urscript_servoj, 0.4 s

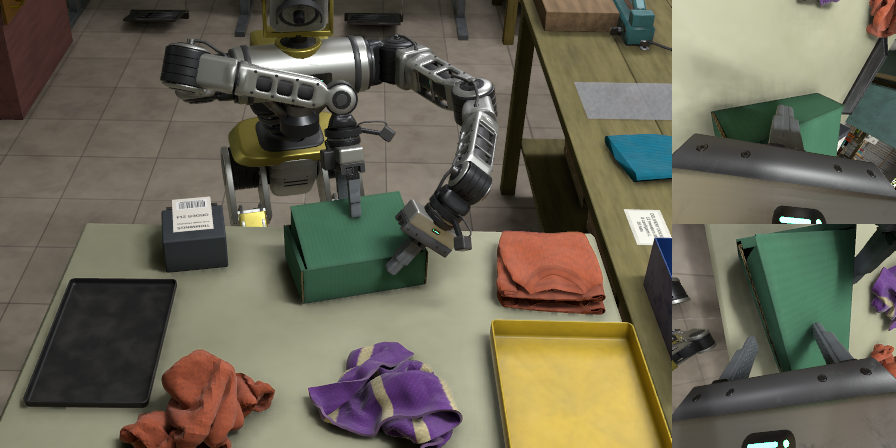R joints 122 11 -107 97 -80 73 -9, 456 15 908, 35 1 -94, 94 3 35, 77. L joints 97 19 -102 45 -41 72 16, 609 61 867, 1 -64 -77, -5 -76 64, 0. Torso joints 251. Base. Camera 1912 -350 1916, -80 19 -57, 23 97 0
servoj([2.1271, 0.1914, -1.8750, 1.6885, -1.4035, 1.2785, -0.1528]) # right
rq_move(77) # right
servoj([1.6881, 0.3282, -1.7760, 0.7818, -0.7208, 1.2506, 0.2709]) # left
rq_move(255) # left
set_torso([0.251])
set_base([0.000, 0.000, 0.0000])

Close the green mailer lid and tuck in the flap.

servoj([2.1192, 0.1923, -1.8746, 1.6908, -1.3962, 1.2769, -0.1527]) # right
rq_move(78) # right
servoj([1.6929, 0.3330, -1.7745, 0.7798, -0.7199, 1.2592, 0.2696]) # left
